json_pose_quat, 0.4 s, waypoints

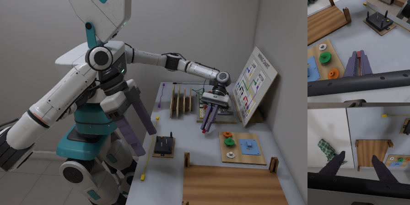R 344 -395 277, 43 -6 -90, 13 99 0, 89. L 518 33 44, -31 -67 -67, -90 44 -2, 12. Base. Camera 489 -945 699, -18 86 -47, 98 18 -5
{"right": {"position": [0.344, -0.395, 0.277], "rotation": [0.220, 0.061, 0.973, -0.015], "gripper": 0.089}, "left": {"position": [0.518, 0.033, 0.044], "rotation": [0.338, 0.481, -0.777, 0.224], "gripper": 0.012}, "base": [0.000, 0.000, 0.000]}

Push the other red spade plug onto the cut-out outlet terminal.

{"right": {"position": [0.343, -0.396, 0.277]}, "left": {"position": [0.494, 0.096, 0.144], "rotation": [0.176, 0.391, -0.885, 0.179], "gripper": 0.000}}
